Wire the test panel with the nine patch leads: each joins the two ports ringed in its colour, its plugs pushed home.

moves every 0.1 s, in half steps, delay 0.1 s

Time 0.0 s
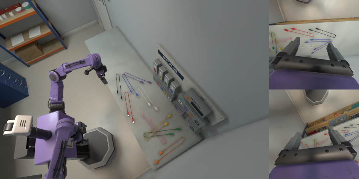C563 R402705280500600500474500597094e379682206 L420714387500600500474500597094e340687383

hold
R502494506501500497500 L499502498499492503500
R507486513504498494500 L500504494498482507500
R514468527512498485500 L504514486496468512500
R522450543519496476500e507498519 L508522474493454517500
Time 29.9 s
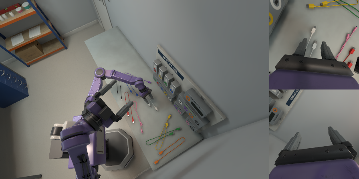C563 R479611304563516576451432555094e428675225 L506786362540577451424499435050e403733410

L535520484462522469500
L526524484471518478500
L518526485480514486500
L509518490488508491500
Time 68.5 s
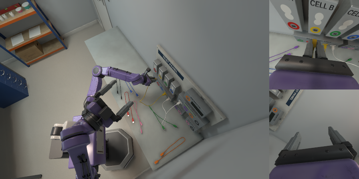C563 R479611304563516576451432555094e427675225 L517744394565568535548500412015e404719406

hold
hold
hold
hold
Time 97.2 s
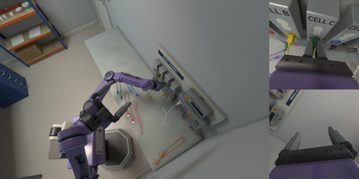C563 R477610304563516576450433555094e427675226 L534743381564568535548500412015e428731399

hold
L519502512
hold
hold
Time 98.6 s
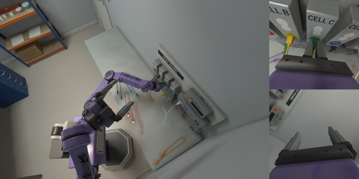C563 R479611305563516576451432555094e428675226 L535744382568564537548500412015e427732400

L497498499500500500500
hold
hold
hold
L498498501
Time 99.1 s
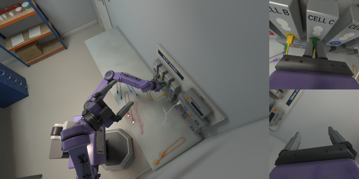C563 R479611305563516576451432555094e427675226 L535744382568563537548500412015e426732400

hold
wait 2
L498498501500500500518
hold
hold
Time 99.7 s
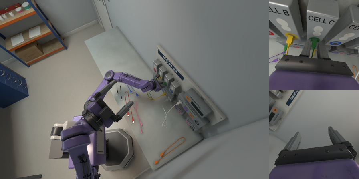C563 R479611304563516576451432555094e427675226 L535744382568564537548500412033e426732400

L499500498
hold
hold
hold
L495500498
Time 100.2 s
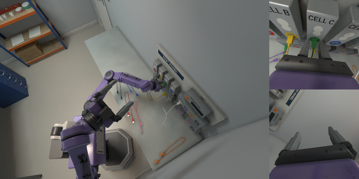C563 R479611304563516576451432555094e427675226 L534744382568564537548500412033e426732400

L476494487
L450488473498500501500
L418476454
L397468441498502501500
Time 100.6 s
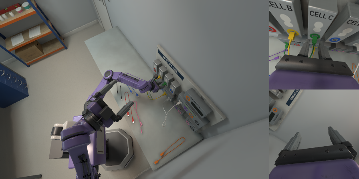C563 R479611305563516576451432555094e427675226 L530742379568564537548500412033e425731401

L385458426500510500500
L385452413502520499500
L398458402502542499500
L417472398501560497517
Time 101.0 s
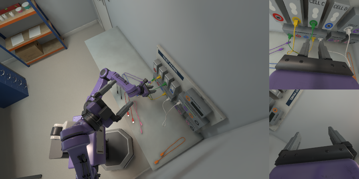C563 R479611304563516576451432555094e427675226 L511735366571563532541500409033e417729404

L435494398501574496500
L446512400500580494500
L451532403500582494500
L456548405497584492500
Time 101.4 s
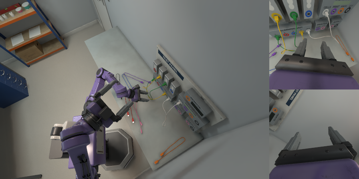C563 R479611305563516576451432555094e427675226 L499735349579561500500500400050e407732408

L457564407497584492500
L458578411495584493500
L459594413495584493500
L461608414494582494500
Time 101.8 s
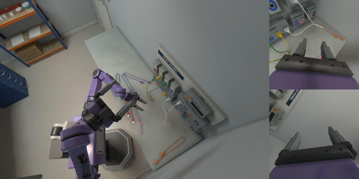C563 R479611304563516576451432555094e427675226 L492746333572558462453501412050e397738411

L463622418492582494500
L464630421492582496500
L465634430492578496500
L469632435492574496500e558536490
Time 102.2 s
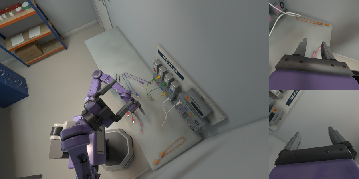C563 R479611304563516576451432555094e427675226 L486767319547554431417500444050e395742411

L473620446492564496500e565544486
L478600455495554498500
L484576467495540498500
L490552478497530499500
